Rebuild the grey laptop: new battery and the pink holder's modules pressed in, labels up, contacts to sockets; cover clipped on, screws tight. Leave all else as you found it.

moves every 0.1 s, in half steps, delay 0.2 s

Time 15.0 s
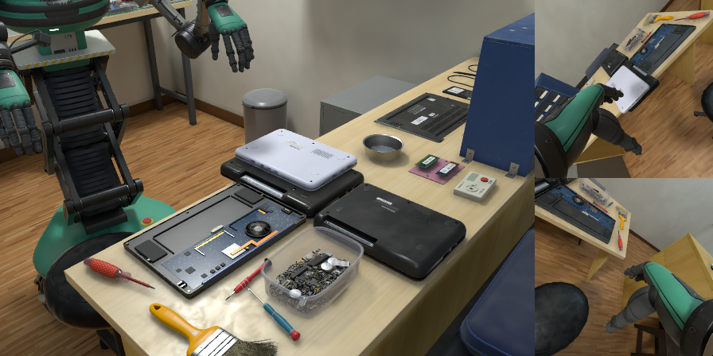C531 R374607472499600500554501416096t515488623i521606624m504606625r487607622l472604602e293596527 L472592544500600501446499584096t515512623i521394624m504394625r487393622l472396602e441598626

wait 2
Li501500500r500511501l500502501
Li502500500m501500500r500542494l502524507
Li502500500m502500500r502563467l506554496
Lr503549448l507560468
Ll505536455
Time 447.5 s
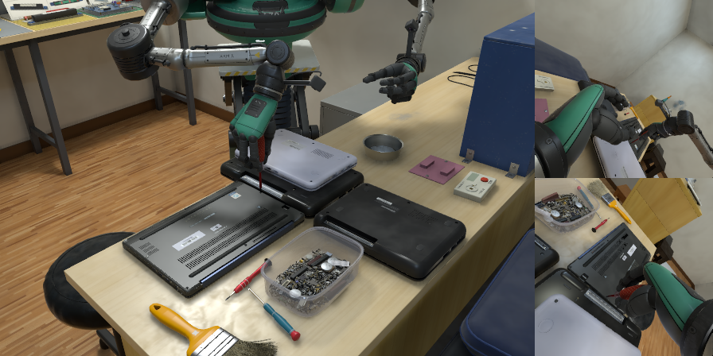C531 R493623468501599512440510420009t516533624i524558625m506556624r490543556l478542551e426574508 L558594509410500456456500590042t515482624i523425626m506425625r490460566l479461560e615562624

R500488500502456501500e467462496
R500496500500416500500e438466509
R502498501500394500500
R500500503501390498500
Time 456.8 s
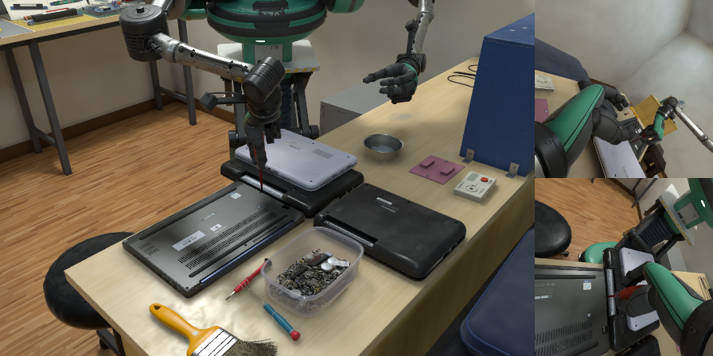C531 R494622469510599492479510597010t515533624i523558625m506556625r490543556l478542551e436562502 L558595508410500456456500590042t515482624i523425626m506425625r490460566l479461560e615562624

hold
R500502500
R499506502
R497508500
hold
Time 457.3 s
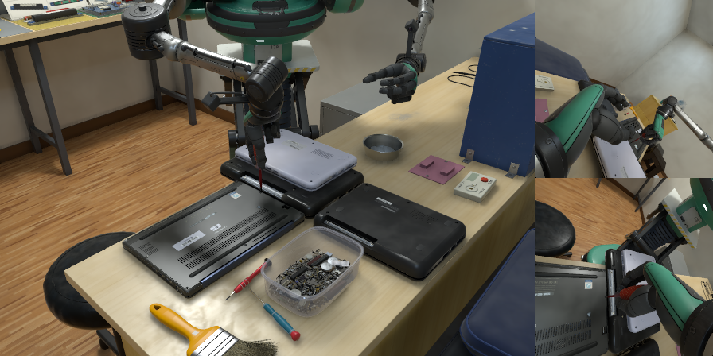C531 R494622469510599492477510597010t515533624i523558625m506556625r490543556l478542551e437561502 L558595508410500456456500590042t515482624i523425626m506425625r490460566l479461560e615562624

Rt502517494i498490497m500497499
R500502500
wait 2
R498500499
hold
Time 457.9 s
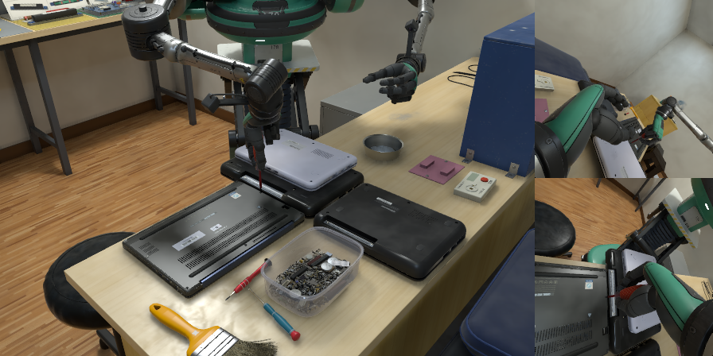C531 R493623469510599492477510597010t515533624i523558626m506556625r490543556l478542551e437561502 L558595509410500456456500590042t515482624i523425626m506425625r490460566l479461560e615562624

hold
hold
hold
R498500499
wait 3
R500500500498508499500
R502502501498522499500
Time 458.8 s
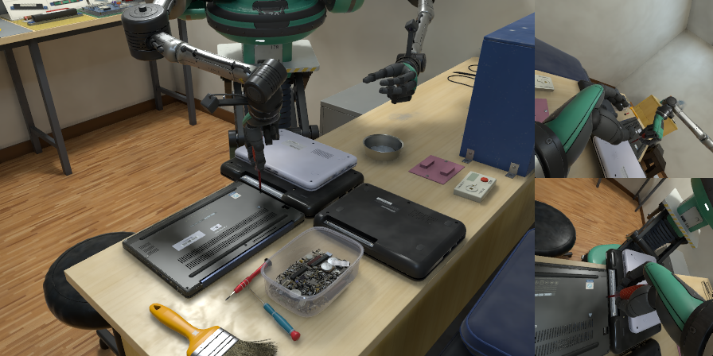C531 R493623468510599492477510597010t515533624i524558626m506556625r490543556l478542551e437561502 L558595509410500456456500590042t515482624i523425626m506425625r490460566l479461560e615562624

R502502501500538500500
R503502500500554500500
R503504500500568500500
R503504500500584500500
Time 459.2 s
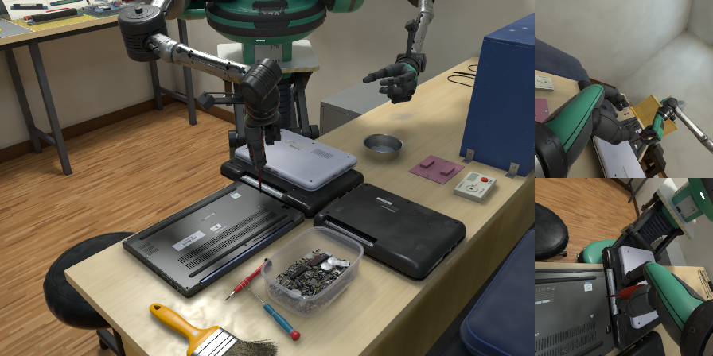C531 R493623468508599490492511599009t515533624i524559626m506556625r490543556l478542551e434562503 L558594509410500456456500590042t515482624i523425626m506425625r490460566l479461560e615562624

R502504501500596500500
R500504500498602499500
R501504498498602499500
R501504498500602500500
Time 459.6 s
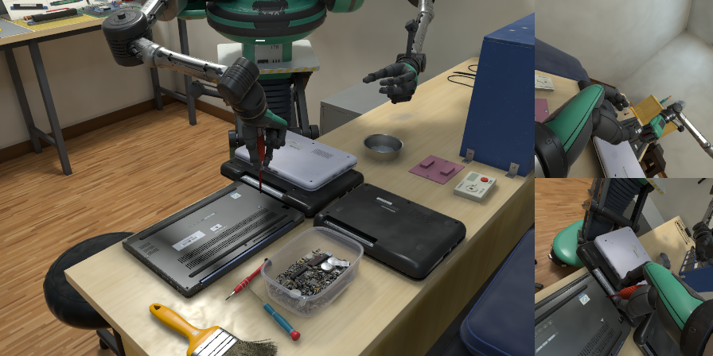C531 R494623468500599487548511587009t515533624i524558626m506556625r490543556l478542551e424566506 L558595509410500456456500590042t515482624i523425626m506425625r490460566l479461560e615562624

R501504498501600498500
R501504498500594497500
R500504500498588499500
R500506500500584500500
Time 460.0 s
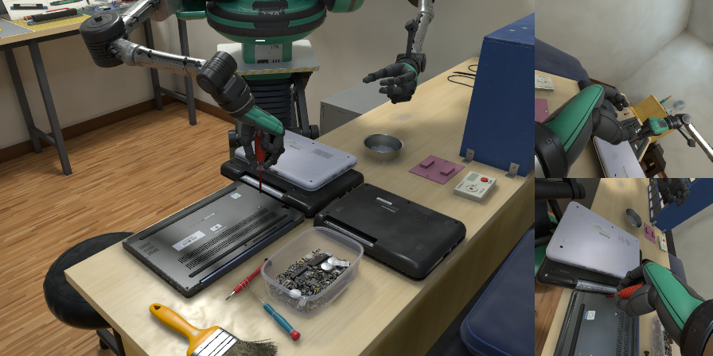C531 R494623468491599490594512532009t515533624i523558626m506556625r490543556l478542551e410567512 L558595509410500456456500590042t515482624i523425626m506425625r490460566l479461560e615562624

R500506500500576500500
R498506499500562500500
R500504500500542500500
R500504500500520500500
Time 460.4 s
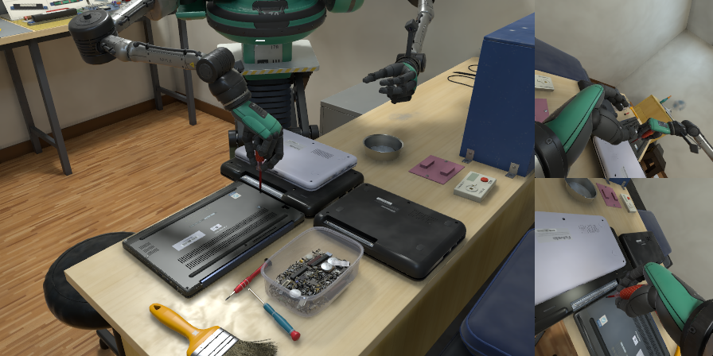C531 R494623468487599496596511473009t515533624i523558626m506556625r490543556l478542551e404567516 L558594509410500456456500590042t515482624i523425626m506425625r490460566l479461560e615562624

hold
hold
R499506502500502500500
R497506500502516501500
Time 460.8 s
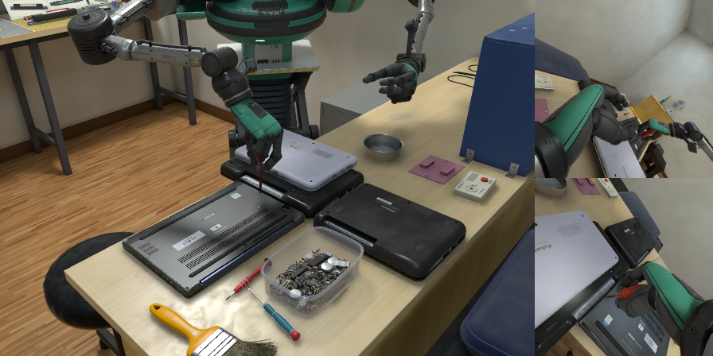C531 R494623468487599498589511455009t515533624i523558626m506556625r490543556l478542551e403567516 L558594509410500456456500590042t515482624i523425626m506425625r490460566l479461560e615562624

R498506499502530501500
R498506499502546501500
R498506499499560502500
R498504499499574502500
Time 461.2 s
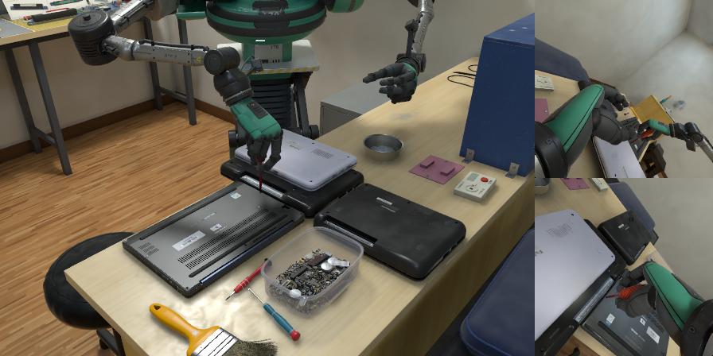C531 R494623468487599501581511443009t515533624i523558626m506556625r490543556l478542551e404568516 L558594509410500456456500590042t515482624i523425626m506425625r490460566l479461560e615562624

R497504497500584500500
R497506497502592501500
R497506497500596503500
R496504499500596503500
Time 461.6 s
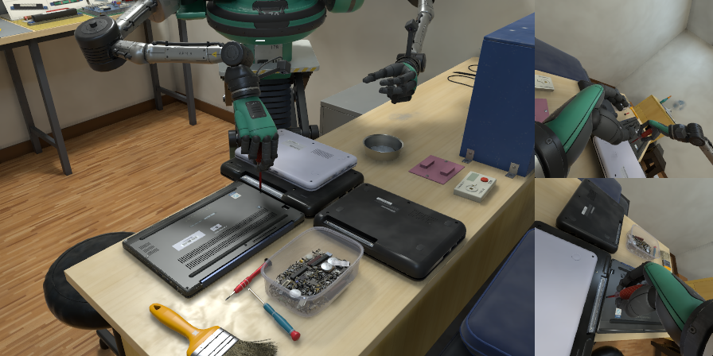C531 R494623467489599507539511409009t515533624i523558626m506556625r490543556l478542551e407571515 L558594509410500456456500590042t515482624i523425626m506425625r490460566l479461560e615562624

R496504499499590502500
R497504500499576502500
R497504500500558503500
R499504502502532501500
